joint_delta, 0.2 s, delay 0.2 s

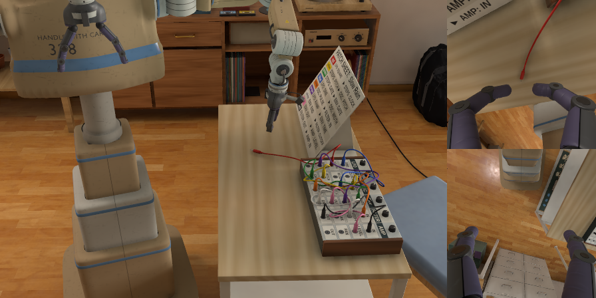R joints 142 -12 -95 79 -84 52 92, 284 11 1239, 0 0 -100, 0 100 0, 126, tips 0 -74 146, 0 74 147. L joints 80 97 -112 111 -67 -7 -112, 130 541 874, -16 -2 -99, 82 -56 -12, 28, tips 0 23 130, 0 -21 131. Torso joints 579. Base. Camera 1421 9 1732, -79 22 -57, 28 96 -2

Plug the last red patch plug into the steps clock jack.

R500501501502500499501500 L391370403315643706328492t500496499i500505500 B500500500
